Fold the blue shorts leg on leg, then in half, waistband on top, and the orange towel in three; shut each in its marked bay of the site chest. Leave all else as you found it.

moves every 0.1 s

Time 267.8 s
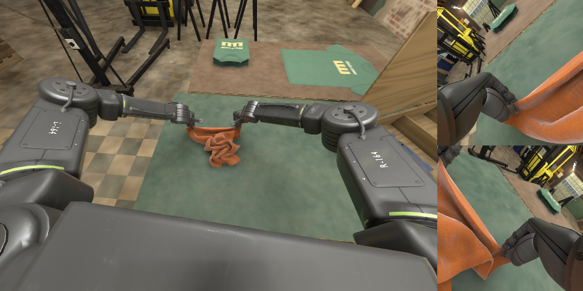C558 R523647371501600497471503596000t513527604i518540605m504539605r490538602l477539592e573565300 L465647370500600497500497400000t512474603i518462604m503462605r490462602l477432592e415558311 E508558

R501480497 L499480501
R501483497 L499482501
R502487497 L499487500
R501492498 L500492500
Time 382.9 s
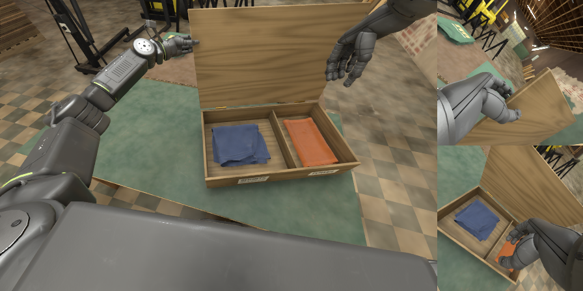C558 R564547320503594466490534593033t512516605i518562606m504563605r489563602l477565592e610504252 L478566408599500512512479403024t513480604i518444605m503444605r489443602l477441592e413568309 E508558

Lt500496500i500505500m500505500r500505500l500505500
Lt500496500i500505500m500505500r500505500l500505500
Lt500496500i500505500m500505500r500505500l500505500
Lt500496500i500505500m500505500r500505500l500505500
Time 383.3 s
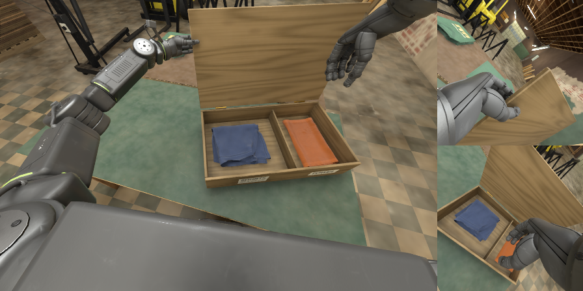C558 R564547320503594466490534593033t512516605i518562606m504563605r489563602l477565592e610504252 L478566408599500512512479403014t513476604i518450605m503450605r489449602l477448592e413568309 E508558

Lt500496500i500505500m500505500r500505500l500505500
Lt500495500i500506500m500505500r500505500l500505500
Lt500501500i500506500m500501500r500501500l500505500
Lt501490497i500505498m500503498r501502499l500505500
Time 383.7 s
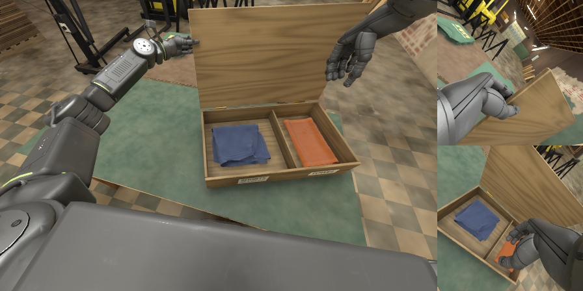C558 R564547320503594466490534593033t512516605i518562606m504563605r489563602l477565592e610504252 L477566408599500512512480403008t513474605i518454606m503453606r489453603l477453592e414568309 E508558

Lt502480492i499509495m500505497r501504499l500501500
Lt503472487i499512493m501507496r501504498l501502499
Lt503473488l501503499
Li499513494m501507496r500504498l501503499
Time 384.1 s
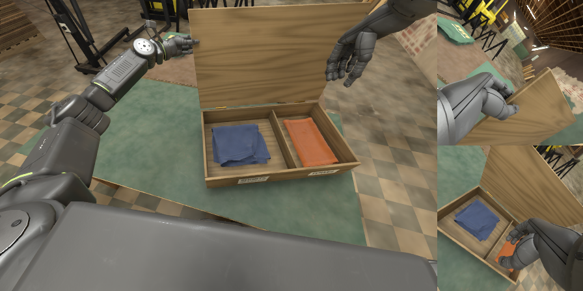C558 R564547320503594466490534593033t512516605i518562606m504563605r489563602l477565592e610504252 L478566408599500512512480403005t513472604i519455605m504454605r490454602l477454592e413568309 E508558

Lr500503499
Lm500507497
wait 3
L500498497
L500497496i494514494r501504498l502503499
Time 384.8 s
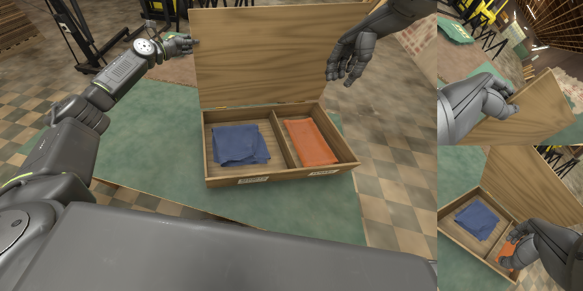C558 R564547320503594466490534593033t512516605i518562606m504563605r489563602l477565592e610504252 L478566408599500512512480403005t513472604i522456605m504454605r490454602l477454592e413568308 E508558

hold
hold
Lt503473488i493514492r500503499l501502499
hold
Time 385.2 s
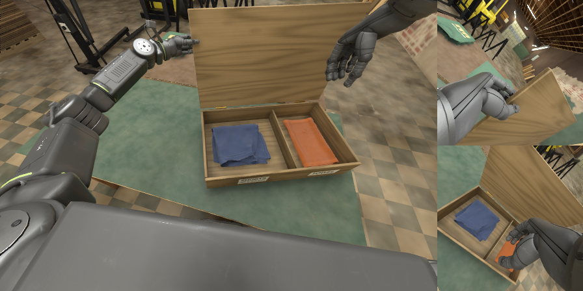C558 R564547320503594466490534593033t512516605i518562606m504563605r489563602l477565592e610504252 L478566408599500512512480403005t513472604i522456605m504455605r490454602l478454592e413568308 E508558

hold
L500498494501500500500t505474488i499513494r500504498l502502499
L500498490502500500500
L501496485504500501500
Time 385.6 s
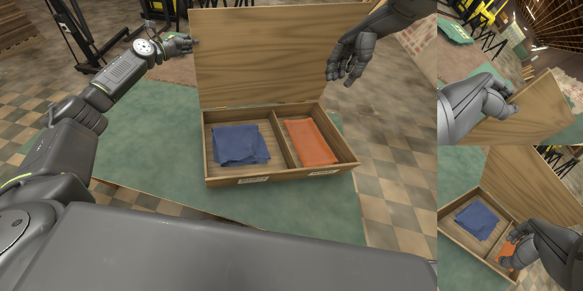C558 R564547320503594466490534593033t512516605i518562606m504563605r489563602l477565592e610504252 L478566407599500512512481403005t513472604i522456605m504454605r489454602l478454592e412568307 E508558

L501495482506500501500i495515493l501501499
L502494478508500501500e486503491
L502495476508500500500
L502497476508500501500t506474489i501512495l500500499
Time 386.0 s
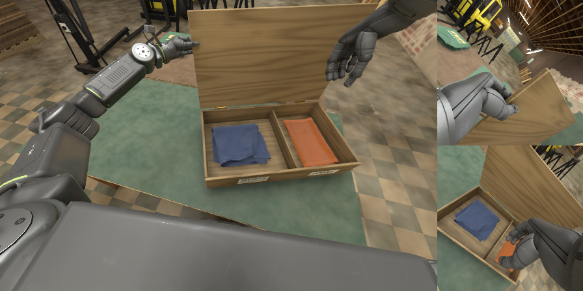C558 R564547320503594466490534593033t512516605i518562606m504563605r489563602l477565592e610504252 L478564401599500512512489401005t511472604i514455605m504454605r489454602l479453591e406569304 E508558

L502498476508500501500
L502498476508501501500l499500500
L503497476508501501500i499514494l499499500
L503498476508501501500
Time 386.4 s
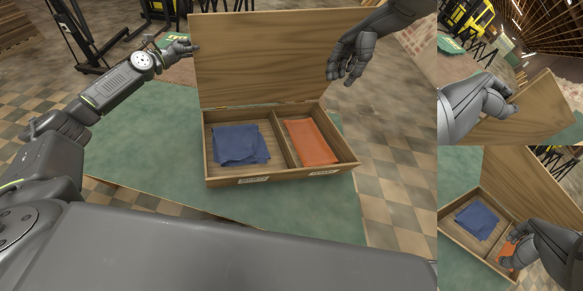C558 R564547320503594466490534593033t512516605i518562606m504563605r489563602l477565592e610504252 L479564393599500512512499401005t513472604i519455605m504454605r489453602l478452591e402572299 E508558

L503498476509500501500
L502499475509500501500t506474488i496515492l499499501
L503499475509500501500
L503499476509501501500
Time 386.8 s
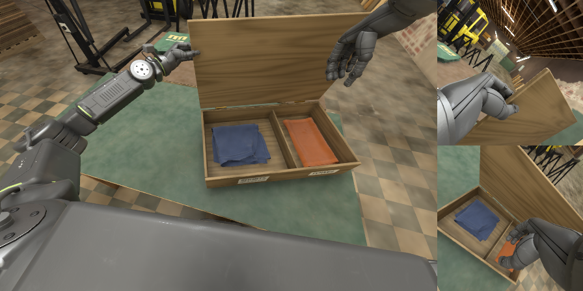C558 R564547320503594466490534593033t512516605i518562606m504563605r489563602l477565592e610504252 L480564385599501512512510401005t512472604i517455605m504454605r489453602l477451592e398576295 E508558

L502500476508501500500t508474488i500513494l500501500
L502501477508500500500i501512495
L502502477508500500500
L503502476509500501500i499513494l500501500
